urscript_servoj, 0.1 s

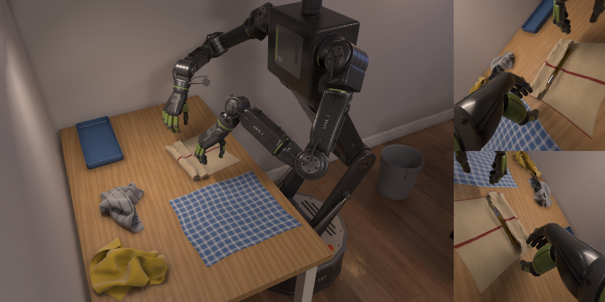R joints 35 53 -48 113 55 -63 11, 445 -196 866, -6 -3 -100, 80 60 -7, 41, tips 15 19 124, 21 75 126, 4 75 125, -13 75 122, -28 77 109. L joints 33 24 -54 118 21 -89 43, 411 38 867, -8 1 -100, -94 33 8, 41, tips 15 -19 124, 21 -75 125, 4 -75 125, -12 -75 122, -28 -77 109. Torso joints 452. Base. Camera 772 1011 1672, -31 -73 -60, -91 42 -4
servoj([0.6022, 0.9242, -0.8327, 1.9664, 0.9556, -1.0911, 0.1884]) # right
rq_move(147) # right
set_thumb([0.015, 0.019, 0.124]) # right
set_index([0.021, 0.075, 0.126]) # right
set_middle([0.004, 0.075, 0.125]) # right
set_ring([-0.013, 0.075, 0.122]) # right
set_little([-0.028, 0.077, 0.109]) # right
servoj([0.5709, 0.4161, -0.9433, 2.0585, 0.3670, -1.5617, 0.7536]) # left
rq_move(146) # left
set_thumb([0.015, -0.019, 0.124]) # left
set_index([0.021, -0.075, 0.125]) # left
set_middle([0.004, -0.075, 0.125]) # left
set_ring([-0.012, -0.075, 0.122]) # left
set_little([-0.028, -0.077, 0.109]) # left
set_torso([0.452])
set_base([0.000, 0.000, 0.0000])

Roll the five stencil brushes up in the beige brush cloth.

servoj([0.6725, 0.8610, -0.8571, 1.8841, 0.9926, -1.2020, 0.1900]) # right
set_little([-0.027, 0.077, 0.109]) # right
servoj([0.6053, 0.3752, -0.9055, 1.9656, 0.4535, -1.6102, 0.7505]) # left
set_ring([-0.012, -0.074, 0.122]) # left
set_base([0.000, 0.000, -0.0001])
